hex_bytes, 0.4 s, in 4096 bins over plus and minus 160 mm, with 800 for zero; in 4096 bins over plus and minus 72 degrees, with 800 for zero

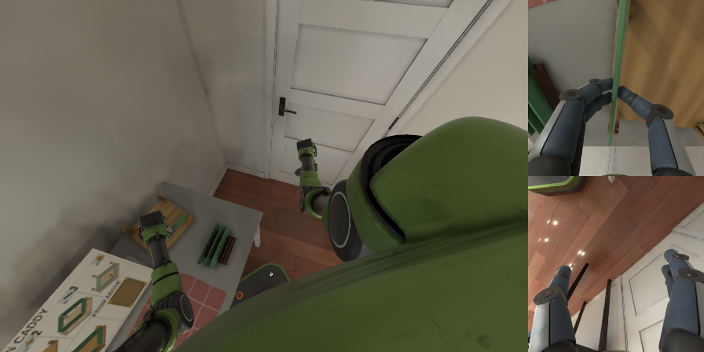R 243 887 541, 0 100 0, -50 0 87, 126, tips 0 -75 146, 12 74 147, -12 74 147. L -481 902 245, 6 100 -7, -85 9 52, 0, tips 0 9 144, 12 -8 146, -12 -8 146. Base. Camera 1799, 0 84 54, 100 0 0

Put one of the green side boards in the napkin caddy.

8008008008008008000008008008008008008008008008007FA7F98478007FF808FFA800800800800800800800800800800800800
